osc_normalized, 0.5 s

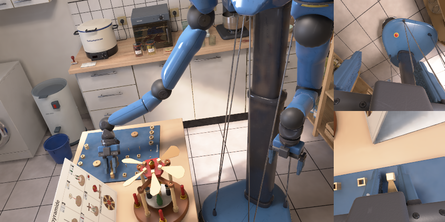R 576 -441 52, 49 42 -77, 65 -76 0, 30. L 220 235 175, 0 0 -100, 0 -100 0, 94. Base. Camera 1005 470 1008, -56 -60 -57, -65 75 -14

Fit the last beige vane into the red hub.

[0.029, 0.025, -0.046, 0.000, 0.000, 0.000, 1.00, 0.000, 0.000, 0.000, 0.000, 0.000, 0.000, -1.00, 0.000, 0.000, 0.000]
